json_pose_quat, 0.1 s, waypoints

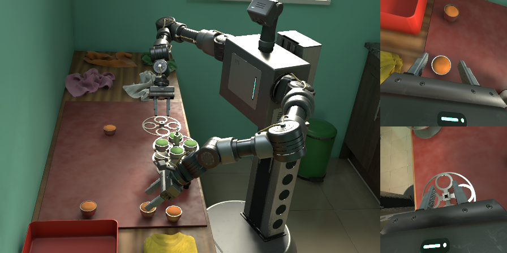R 382 -231 81, 25 66 -71, 94 -35 0, 42. L 663 293 77, 65 -27 -71, -39 -92 0, 73. Base. Camera 1169 1423 1083, -43 -75 -50, -89 45 8
{"right": {"position": [0.382, -0.231, 0.081], "rotation": [0.219, -0.759, -0.526, -0.315], "gripper": 0.042}, "left": {"position": [0.663, 0.293, 0.077], "rotation": [0.074, 0.906, -0.183, 0.374], "gripper": 0.073}, "base": [0.000, 0.000, 0.000]}

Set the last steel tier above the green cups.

{"right": {"position": [0.378, -0.241, 0.076], "rotation": [0.221, -0.756, -0.531, -0.312]}, "left": {"rotation": [0.075, 0.905, -0.187, 0.375]}, "base": [0.000, 0.000, 0.001]}
